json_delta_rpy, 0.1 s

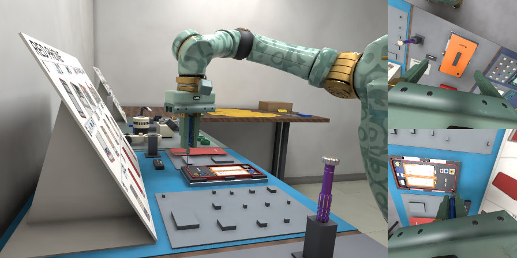R 560 -306 76, 0 0 -100, 99 17 0, 13. L 535 224 234, 0 0 -100, 0 100 0, 110. Base. Camera 807 268 221, -40 -90 -18, -91 40 5

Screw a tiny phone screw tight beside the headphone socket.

{"right": {"position": {"x": -1.2, "y": -0.3, "z": -0.8}, "rotation": {"roll": 0.2, "pitch": 0.3, "yaw": -6.6}, "grip": 0.00}}
